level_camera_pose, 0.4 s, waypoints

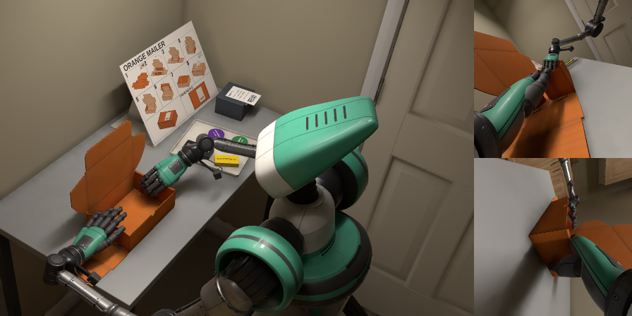R -105 1337 1420, -58 81 12, -42 -17 -89, 6, tips 12 46 124, 20 68 124, 4 67 123, -12 71 122, -28 82 110. L -202 1357 1194, 35 78 51, -32 61 -72, 28, tips 49 -106 74, 27 -143 97, 4 -153 102, -18 -145 98, -40 -123 84. Base. Camera 2158, 8 64 77, 99 -12 0
R474834605442581512458483411006t500500500i500500500m500500500r500500500l500500500 L449839549535578551468561428028t500500500i500500500m500500500r500500500l500500500 B500500500

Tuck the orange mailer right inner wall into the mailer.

R473839604440580509462482409000t504515494i501505501m500503501 L449842549536579549469560426030t501502503r500501501l498507507
